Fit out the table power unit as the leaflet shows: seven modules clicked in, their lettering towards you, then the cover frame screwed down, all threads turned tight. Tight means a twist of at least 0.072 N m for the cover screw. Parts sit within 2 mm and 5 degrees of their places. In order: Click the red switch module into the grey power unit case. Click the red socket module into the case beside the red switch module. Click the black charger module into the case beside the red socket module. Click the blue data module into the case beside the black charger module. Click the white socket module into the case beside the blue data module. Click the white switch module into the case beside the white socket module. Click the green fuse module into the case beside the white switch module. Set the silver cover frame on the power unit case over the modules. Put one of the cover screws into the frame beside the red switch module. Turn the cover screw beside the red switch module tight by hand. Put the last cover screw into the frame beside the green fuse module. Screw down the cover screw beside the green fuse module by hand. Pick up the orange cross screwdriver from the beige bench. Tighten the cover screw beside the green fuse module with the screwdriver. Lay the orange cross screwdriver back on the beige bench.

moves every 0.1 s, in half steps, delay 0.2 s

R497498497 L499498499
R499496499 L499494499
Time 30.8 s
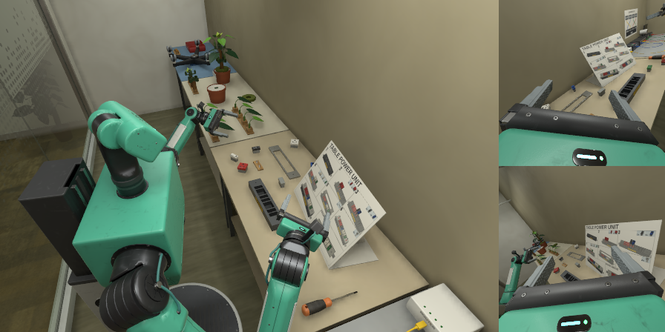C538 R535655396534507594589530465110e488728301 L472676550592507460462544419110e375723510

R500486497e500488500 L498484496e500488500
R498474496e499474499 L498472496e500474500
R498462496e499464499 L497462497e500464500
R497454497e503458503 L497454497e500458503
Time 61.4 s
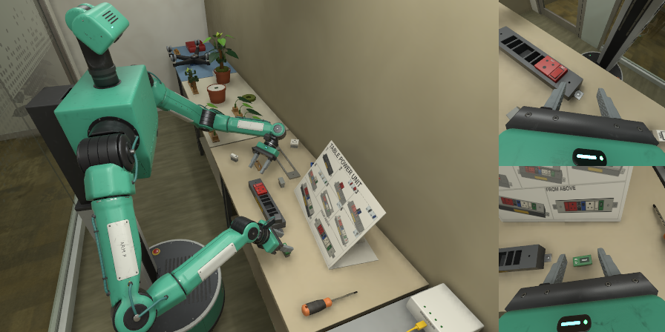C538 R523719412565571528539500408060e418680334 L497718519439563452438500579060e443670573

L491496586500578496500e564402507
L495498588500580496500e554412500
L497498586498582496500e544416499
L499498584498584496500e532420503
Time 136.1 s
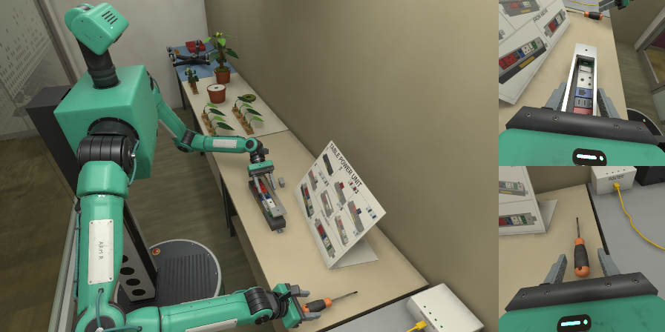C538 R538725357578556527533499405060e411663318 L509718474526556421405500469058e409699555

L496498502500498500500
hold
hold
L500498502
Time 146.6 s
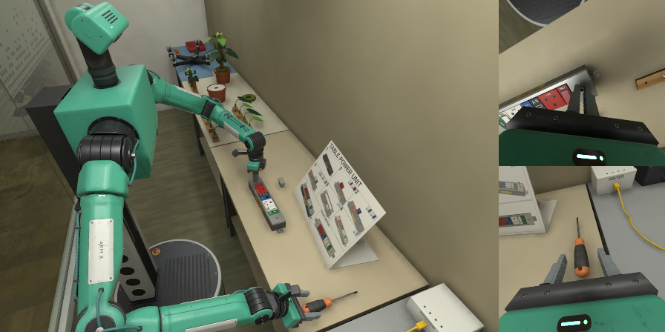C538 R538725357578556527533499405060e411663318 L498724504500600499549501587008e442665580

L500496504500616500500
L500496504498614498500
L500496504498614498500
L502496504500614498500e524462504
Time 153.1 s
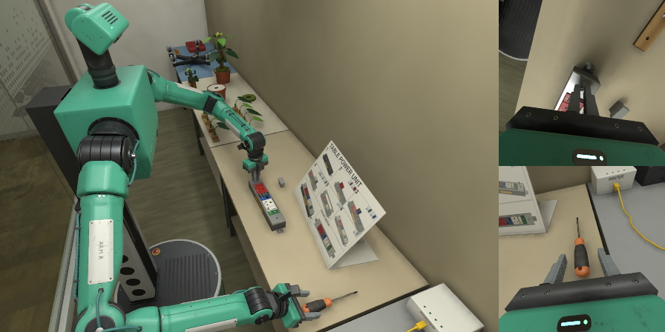C538 R538725357578556527533499405060e411663318 L498724504500600499592501538007e445659581

L502496504498614498500e519462506
L502496504498614498500
L502496504500614498500
L502496504500614498500
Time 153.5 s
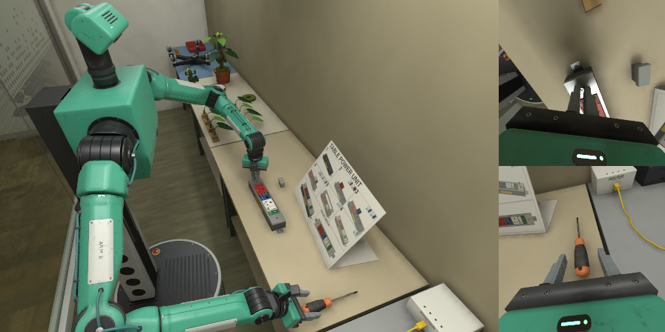C538 R538725357578556527533499405060e411663318 L497724504500600499589500454007e449651583

L504496504498614498500
L504494504498614498500
L504494502498614498500e518466498
L504494502498606498500
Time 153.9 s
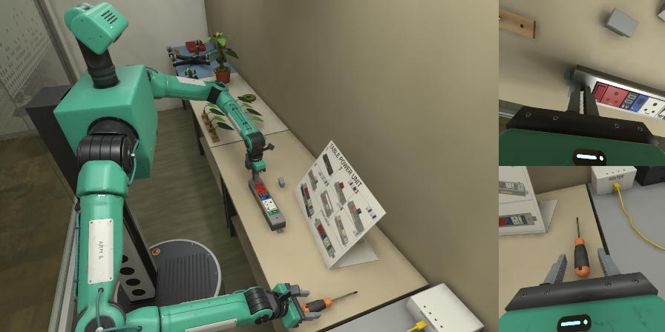C538 R538725357578556527533499405060e411663318 L497724504499600499522500402007e452646583

L504494502498566498500
L504494502500524498500
hold
hold
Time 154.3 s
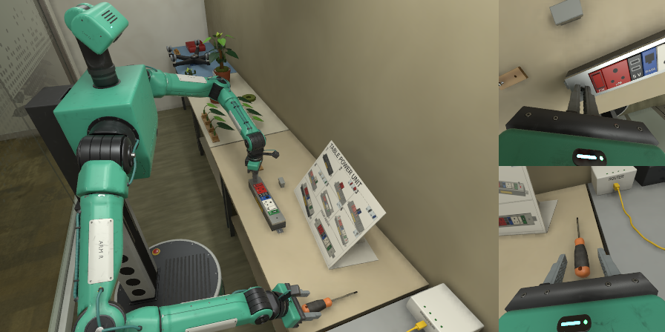C538 R538725357578556527533499405060e411663318 L497724504499600500471500404007e454642582

L498498502500500500500
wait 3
L502496502500450496510
L504496502500400496509
L502496502500384498500
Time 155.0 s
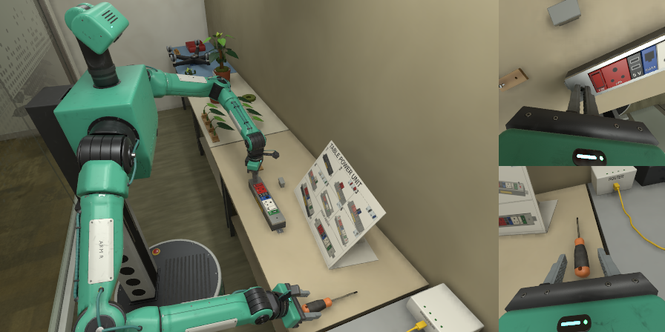C538 R538725357578556527533499405060e411663318 L497724504499600500475500403007e454643583

L498500500500386500500
L498498500502386500500
L498498502502386500500e490524495
L498500502502386500500
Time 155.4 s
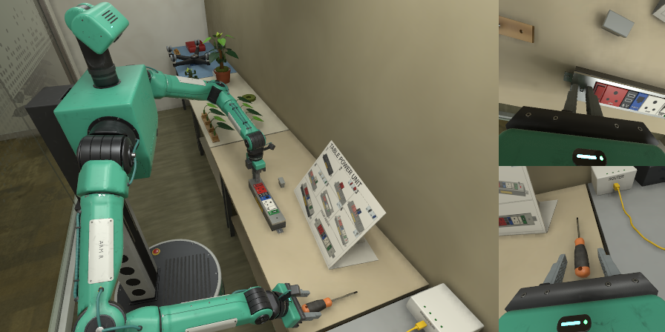C538 R538725357578556527533499405060e411663318 L498724504500600499557499418016e450649583

L498500502500386500500
L498498502500386500500
L498498504502386500500
L496500500502386500500
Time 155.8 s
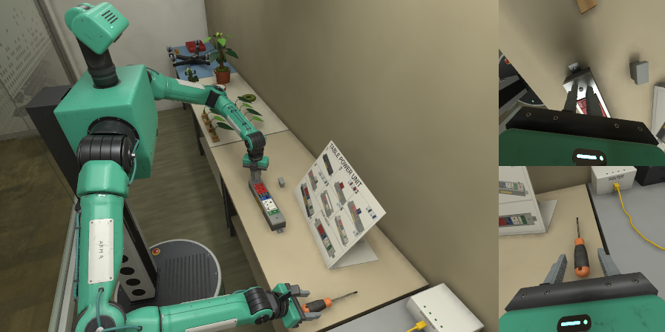C538 R538725357578556527533499405060e411663318 L498724504500600499600500491016e447656582

L498500500502386500500
L498500502502386500500e485530490
L498500502502386500500
L498498502500386498500
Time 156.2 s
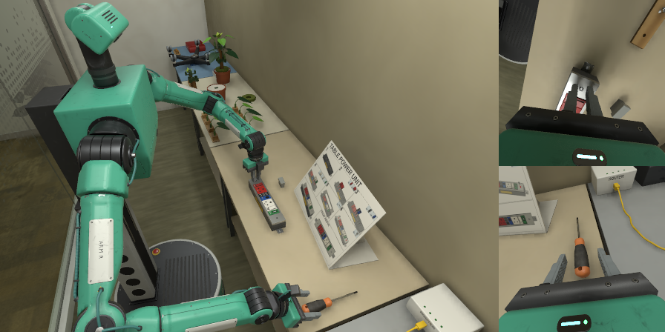C538 R538725357578556527533499405060e411663318 L498724504500600500571500571016e443663580

L496498502500386498500
L498500502502386500500
L498500500502386500500e482534478
L498500500502386500500
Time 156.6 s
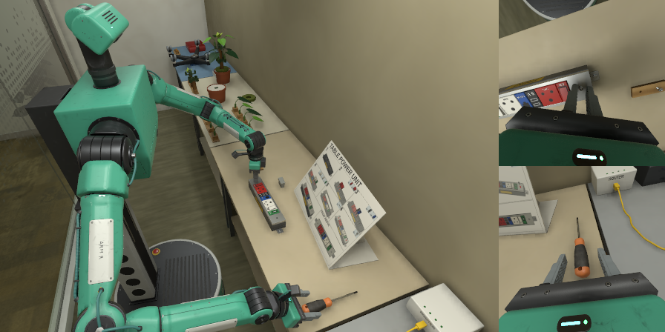C538 R538725357578556527533499405060e411663318 L498724504500600500491500600016e438671577

L498498502502386500500
L498500502502386500500
L498500502502386498500e475538469
L498498502502386498500
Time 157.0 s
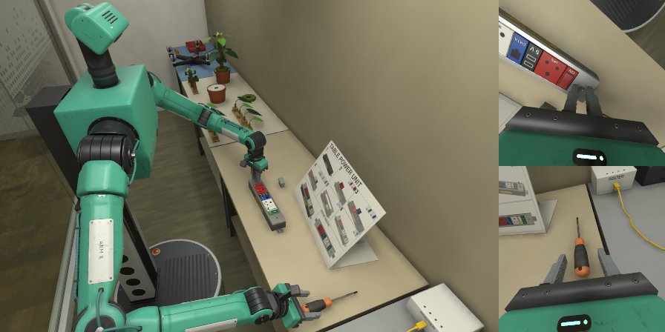C538 R538725357578556527533499405060e411663318 L498724504500600500418500557016e433680571

L498498500502394498500
L496500502500434500500
L498500502500476500500
hold
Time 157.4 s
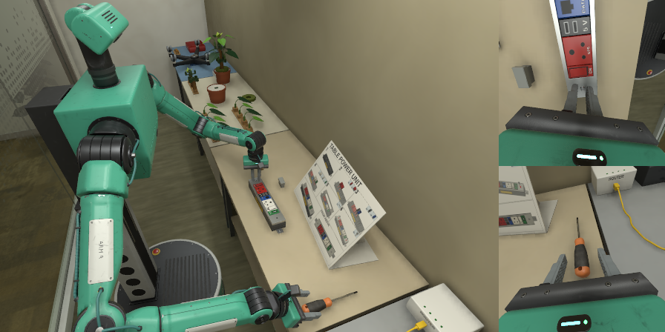C538 R538725357578556527533499405060e411663318 L498724504500600500402500481016e427687564

hold
L498496500500550498484e516476522
L498496500498598498500
L500496504498614500500
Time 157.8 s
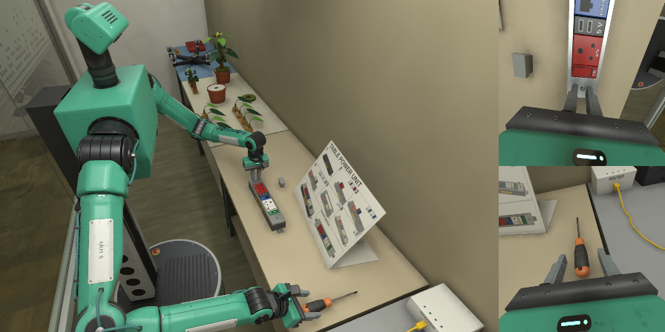C538 R538725357578556527533499405060e411663318 L498724504500600500402500481012e429685566

L500496504498616500500
L500496504498616500500e533456534
L500496504500614500500
L500496504500614500500
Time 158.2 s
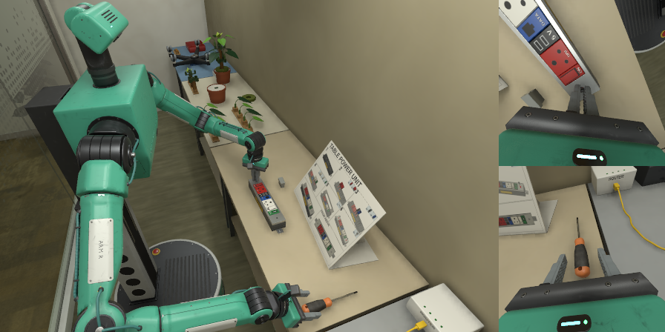C538 R538725357578556527533499405060e411663318 L498724504500600499422501562007e434677573

L500496504498616500500
L500496504498616500500e526456519
L500496504500614498500
L500496504500614498500
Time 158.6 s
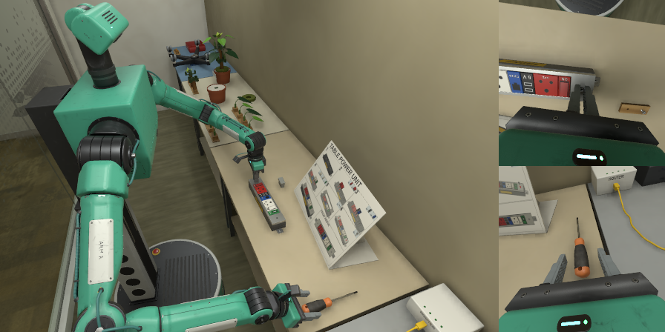C538 R538725357578556527533499405060e411663318 L498724504500600499497501600007e440668578

L500494504500616500500
L500494504498616500500
L500494504498616500500e523460510
L500494504498616498500
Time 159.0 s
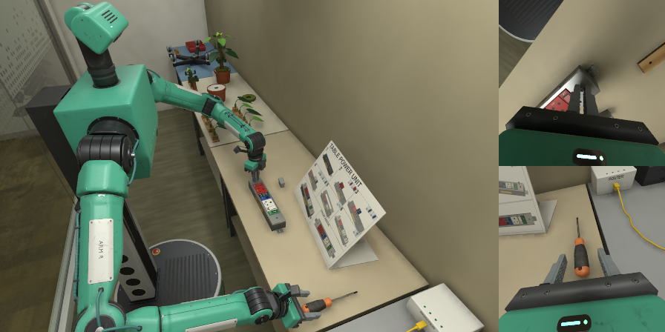C538 R538725357578556527533499405060e411663318 L498724504500600500575500566007e444661581

L502494504500614498500
L502494504500614498500
L502494504500616498500
L502494502498616498500e522464502
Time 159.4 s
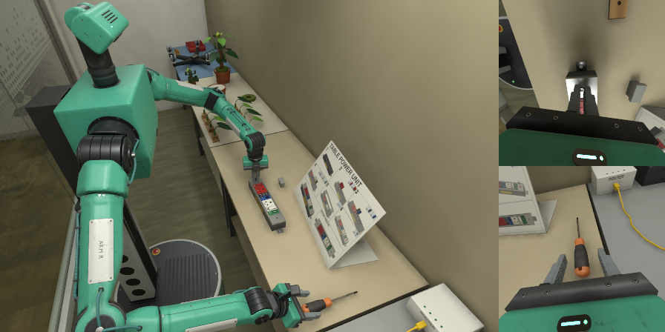C538 R538725357578556527533499405060e411663318 L498724504500600500599500486007e448654582

L502494502498614498500
L502494502498616498500
L502494502498616498500
L502494502498616498500
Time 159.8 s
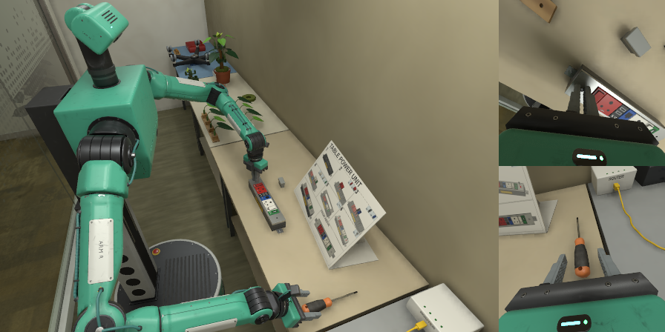C538 R538725357578556527533499406060e411663318 L497724504500600500553500415007e452647583

L502494502498608498500e516468498
L502494502500566498500
L502494502500524498500
hold
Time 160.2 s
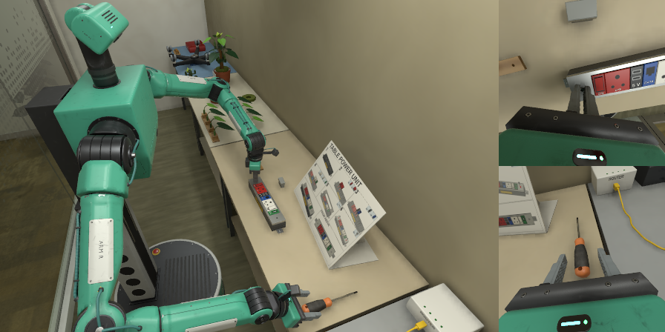C538 R538725357578556527533499405060e411663318 L497724504500600500475500403007e454642582

hold
L502494502500450498510
L502494502500402498509
L502494502500386498500
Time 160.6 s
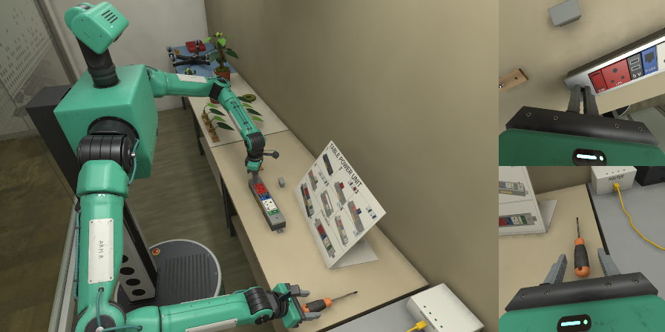C538 R538725357578556527533499405060e411663318 L497724504500600500475500403007e454643583

L498500502502384500500
L498500502502386500500
L498498500500386500500e488526497
L498498502500386500500
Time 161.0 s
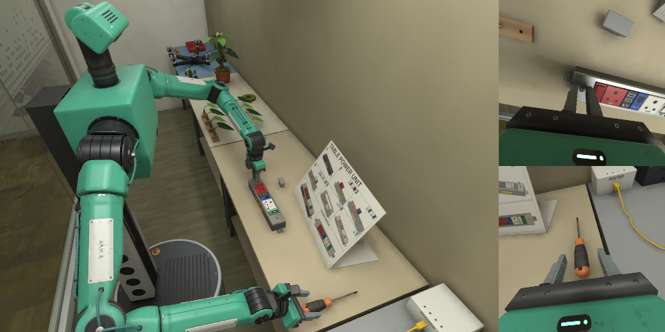C538 R538725357578556527533499405060e411663318 L498724504500600500558500418016e450649583

L498500502502386500500
L496500502502384500500
L498498502502386500500
L498498502502386500500e487528493
